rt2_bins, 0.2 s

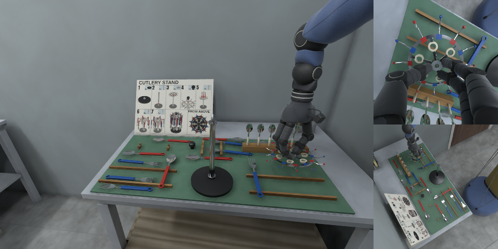R 681 -579 110, -10 1 -100, -36 93 4, 15, tips 0 -19 176, 15 22 178, -15 15 177. Base. Camera 76 -320 504, 88 16 -44, 15 -99 -5

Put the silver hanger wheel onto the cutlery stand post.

0 123 147 164 131 127 170 255 128 129 127 128 127 127 128 127 128 128 128 128
